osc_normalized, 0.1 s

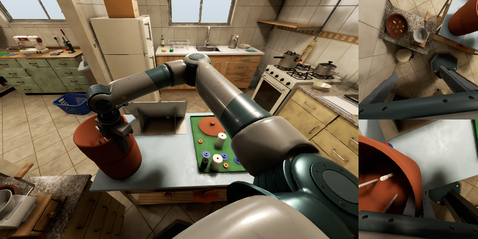R 511 16 228, 0 4 -100, -83 -56 -2, 11. L 367 484 500, 0 0 -100, 0 -100 0, 128. Base. Head -31 43. Camera 128 -39 689, 62 -38 -68, -51 -86 0

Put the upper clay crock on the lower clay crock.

[0.000, 0.000, 0.000, 0.005, -0.010, 0.002, 1.00, 0.000, 0.000, 0.000, 0.000, 0.000, 0.000, -1.00, 0.000, 0.000, 0.000, 0.000, 0.000]
